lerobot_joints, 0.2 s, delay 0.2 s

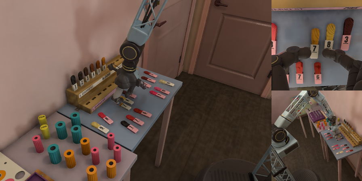R joints -4 60 -7 99 4 14 110, 754 -38 843, 13 -8 -99, -40 -91 3, 23, tips 0 -24 158, 30 122 159, 0 22 160, -30 125 157. Torso joints 677. Camera 582 703 1464, 13 -79 -60, -98 -19 5
{"j1.pos": -3.9, "j2.pos": 59.9, "j3.pos": -6.9, "j4.pos": 99.3, "j5.pos": 4.3, "j6.pos": 13.9, "j7.pos": 110.4, "grip.pos": 15, "thumb_x.pos": 0.0, "thumb_y.pos": -24.1, "thumb_z.pos": 158.3, "index_x.pos": 30.3, "index_y.pos": 122.5, "index_z.pos": 159.0, "middle_x.pos": 0.0, "middle_y.pos": 22.0, "middle_z.pos": 160.4, "ring_x.pos": -30.3, "ring_y.pos": 124.6, "ring_z.pos": 156.8, "t1.pos": 676.9}

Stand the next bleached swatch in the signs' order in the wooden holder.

{"j1.pos": -0.9, "j2.pos": 62.8, "j3.pos": -3.9, "j4.pos": 91.9, "j5.pos": 2.5, "j6.pos": 25.9, "j7.pos": 111.1, "grip.pos": 15, "thumb_x.pos": 0.0, "thumb_y.pos": -23.9, "thumb_z.pos": 158.3, "index_x.pos": 30.3, "index_y.pos": 125.7, "index_z.pos": 155.9, "middle_x.pos": 0.0, "middle_y.pos": 21.4, "middle_z.pos": 160.3, "ring_x.pos": -30.3, "ring_y.pos": 124.0, "ring_z.pos": 157.4, "t1.pos": 677.6}
